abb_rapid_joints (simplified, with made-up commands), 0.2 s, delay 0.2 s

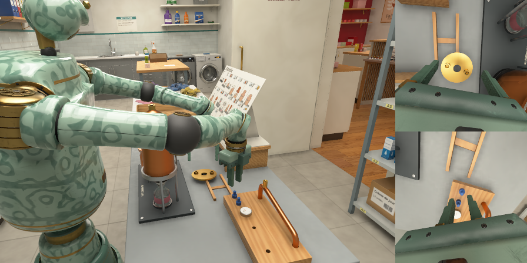R joints 87 8 -96 56 114 -93 -42, 580 -60 106, 0 0 -100, 87 50 0, 29. L joints 75 35 -80 83 115 -89 -32, 517 145 99, -9 -31 -95, -98 21 3, 102. Torso joints 318. Base. Camera 312 -769 582, 19 91 -36, 98 -21 -3
T_ROB_R: MoveAbsJ [87.3,7.8,-96.2,56.4,113.6,-93.2,-42.2], v10, fine, tool0;
T_ROB_R: g_MoveTo 29.4;
T_ROB_L: MoveAbsJ [75.0,35.3,-80.5,82.8,114.9,-89.0,-31.6], v10, fine, tool0;
T_ROB_L: g_MoveTo 101.6;
Set_torso [318.3];
Set_base [0.0,0.0,0.0];

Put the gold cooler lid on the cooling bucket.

T_ROB_L: MoveAbsJ [67.6,34.4,-75.8,74.6,115.8,-85.0,-51.7], v200, fine, tool0;
Set_base [-0.3,0.2,0.0];
